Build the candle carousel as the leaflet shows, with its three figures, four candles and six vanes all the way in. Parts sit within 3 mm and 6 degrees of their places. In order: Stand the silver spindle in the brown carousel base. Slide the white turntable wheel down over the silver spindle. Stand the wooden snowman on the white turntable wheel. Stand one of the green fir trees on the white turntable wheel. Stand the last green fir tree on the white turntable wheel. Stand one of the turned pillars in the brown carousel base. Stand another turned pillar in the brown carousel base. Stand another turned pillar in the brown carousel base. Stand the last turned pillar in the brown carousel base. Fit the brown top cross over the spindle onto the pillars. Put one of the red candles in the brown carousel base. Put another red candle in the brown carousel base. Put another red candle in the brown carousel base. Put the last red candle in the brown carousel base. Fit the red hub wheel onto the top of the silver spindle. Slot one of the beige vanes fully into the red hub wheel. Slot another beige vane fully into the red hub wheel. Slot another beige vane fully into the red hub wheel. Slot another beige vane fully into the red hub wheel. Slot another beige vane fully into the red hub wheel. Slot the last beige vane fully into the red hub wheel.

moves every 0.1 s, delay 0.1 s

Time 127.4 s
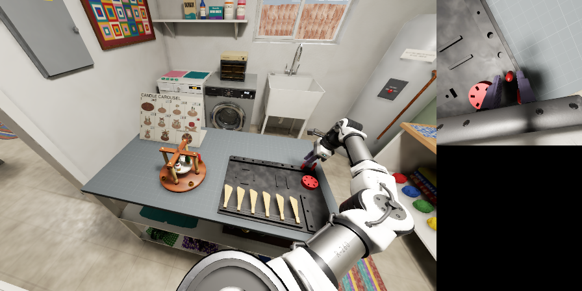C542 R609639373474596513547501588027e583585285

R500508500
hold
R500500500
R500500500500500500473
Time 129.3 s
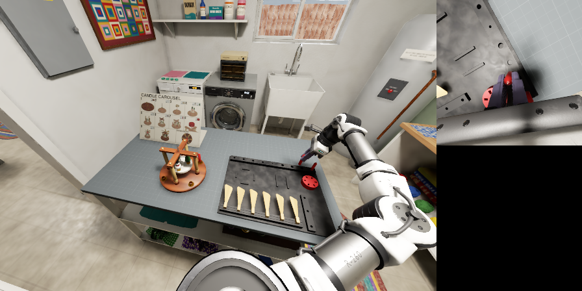C542 R600630372475596515551500586011e585581279

R436497489500506501500
R435499489500506501500
R435501489500507501500
R436501489500507501500
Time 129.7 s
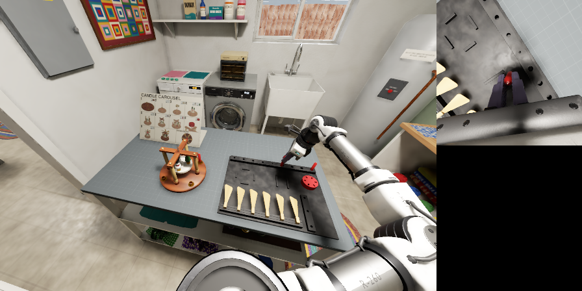C542 R574629368477596517558500581011e589581268

R436501489500507501500
R436501489500507501500
R435501489500507501500e498500508
R436501489500507501500
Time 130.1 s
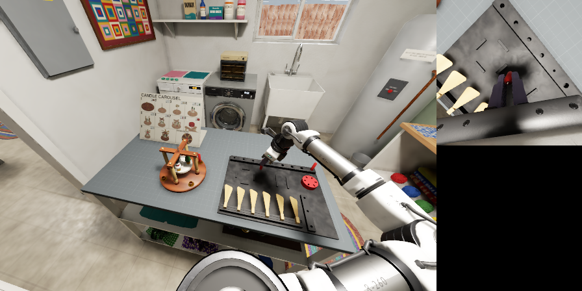C542 R548630363478596520567500575011e589579266

R436502489500508501500
R436502489499508500500
R436501489499507500500
R437501489500507500500
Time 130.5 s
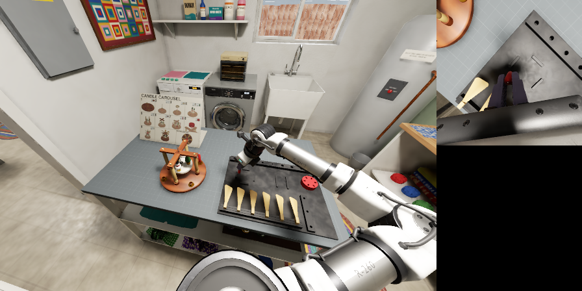C542 R521631359481596522574500567011e587578273

R437502488500507501500
R437502488500506501500
R437503489500506500500
R438503489500506500500
